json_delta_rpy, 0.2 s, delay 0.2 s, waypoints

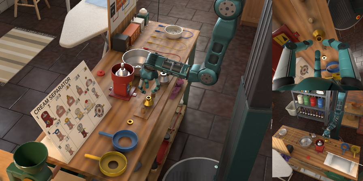R 378 -151 113, -1 -1 -100, -30 96 -1, 33, tips 0 -25 152, 22 13 152, -22 12 152. Base. Camera 309 1237 1290, 7 -76 -65, -99 -11 1

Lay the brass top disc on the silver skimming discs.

{"arm": {"position": {"x": -5.5, "y": 3.5, "z": -28.5}, "rotation": {"roll": 0.2, "pitch": -0.4, "yaw": 0.5}, "grip": 0.24, "thumb": {"thumb_x": 0.0, "thumb_y": -1.8, "thumb_z": 0.8}, "index": {"index_x": 0.8, "index_y": -0.1, "index_z": 0.6}, "middle": {"middle_x": -1.7, "middle_y": 0.8, "middle_z": 0.6}}, "base": {"forward": 0.0, "left": 0.0, "turn_left": -0.1}}
